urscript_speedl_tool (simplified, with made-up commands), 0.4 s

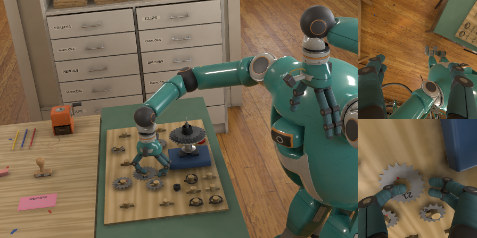R -173 1083 1622, 2 100 -1, 97 -2 -26, 40, tips 0 -29 129, 12 28 131, -12 28 130. L 269 622 1127, 0 100 0, -42 0 91, 126, tips 0 75 145, 12 -74 147, -12 -74 147. Base. Camera 1092, -3 47 88, 100 7 0

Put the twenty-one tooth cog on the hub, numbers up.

right: speedl(in_tool([0.001, 0.002, 0.002, 0.00, 0.00, 0.00]), a=5)
right: rq_move(183)
right: set_thumb([0.000, 0.013, -0.001])
right: set_index([0.000, -0.008, 0.000])
right: set_middle([0.000, -0.009, 0.001])
left: speedl(in_tool([0.000, 0.000, 0.000, 0.00, 0.00, 0.00]), a=5)
left: rq_move(0)
left: set_thumb([0.000, 0.000, 0.000])
left: set_index([0.000, 0.000, 0.000])
left: set_middle([0.000, 0.000, 0.000])
set_base([0.000, 0.000, 0.000])
